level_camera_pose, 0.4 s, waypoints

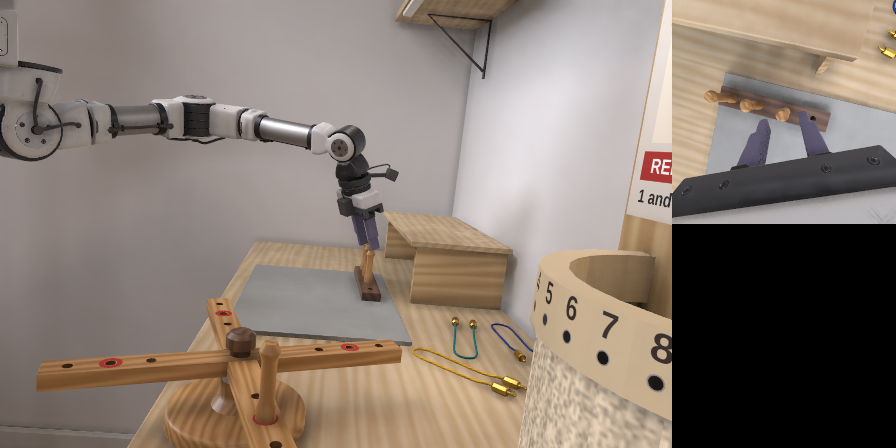R 91 210 1089, 31 93 18, 47 1 -88, 38. Base. Camera 331, 1 16 99, 100 -9 0
R523553522531593518547501412038 B500500500

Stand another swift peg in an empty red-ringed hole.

R525565524531593517547500412038
